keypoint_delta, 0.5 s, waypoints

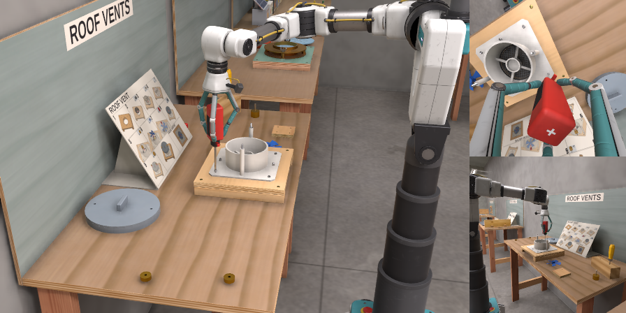R -55 668 1537, -3 100 2, -93 -2 -38, 38, tips 0 -21 197, 24 15 198, -24 14 198. Base. Camera 850, 0 43 90, 100 0 0

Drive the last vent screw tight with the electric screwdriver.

R500505500515499506489499495t500528490i433474459m566474459 B500500500
